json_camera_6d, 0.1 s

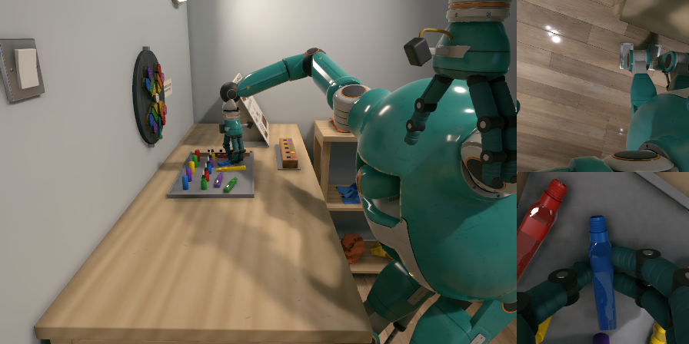R -91 -48 1315, 1 94 35, 57 29 -77, 12, tips 0 -16 145, 12 13 146, -12 14 146. L 237 -27 452, 0 94 35, -25 -34 91, 126, tips 0 75 145, 12 -74 147, -12 -74 147. Base. Camera 441, 0 -94 -35
{"right": {"position": [-0.091, -0.048, 1.315], "rotation": [0.825, -0.207, 0.526, 0.565, 0.287, -0.774], "gripper": 0.012, "thumb": [0.000, -0.016, 0.145], "index": [0.012, 0.013, 0.146], "middle": [-0.012, 0.014, 0.146]}, "left": {"position": [0.237, -0.027, 0.452], "rotation": [-0.969, 0.084, -0.233, -0.247, -0.340, 0.907], "gripper": 0.126, "thumb": [0.000, 0.075, 0.145], "index": [0.012, -0.074, 0.147], "middle": [-0.012, -0.074, 0.147]}, "base": [0.000, 0.000, 0.000]}

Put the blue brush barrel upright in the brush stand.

{"right": {"position": [-0.091, -0.048, 1.315], "rotation": [0.825, -0.207, 0.526, 0.565, 0.287, -0.773], "gripper": 0.000, "thumb": [0.000, -0.001, 0.138], "index": [0.012, 0.000, 0.141], "middle": [-0.012, 0.002, 0.141]}, "left": {"position": [0.237, -0.028, 0.452], "rotation": [-0.969, 0.084, -0.233, -0.247, -0.341, 0.907], "gripper": 0.126, "thumb": [0.000, 0.075, 0.145], "index": [0.012, -0.074, 0.147], "middle": [-0.012, -0.074, 0.147]}, "base": [0.000, 0.000, 0.000]}
